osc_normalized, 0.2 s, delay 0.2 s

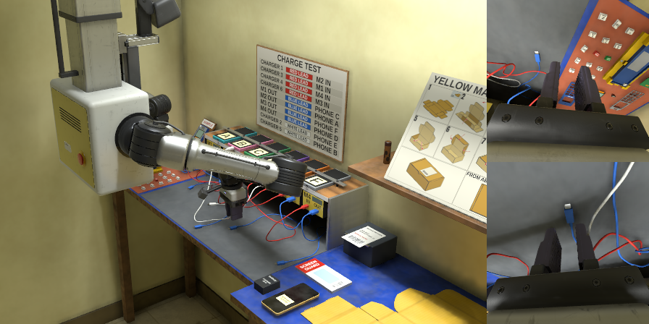R 377 -135 881, 7 -1 -100, 14 99 0, 23. L 332 271 982, 0 -1 -100, -21 98 -1, 23. Camera -680 -1661 1854, 54 75 -39, 81 -58 0

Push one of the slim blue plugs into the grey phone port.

[0.012, 0.003, -0.020, 0.000, 0.000, -0.006, 0.51, 0.000, 0.000, 0.000, 0.000, 0.000, 0.000, 0.51]
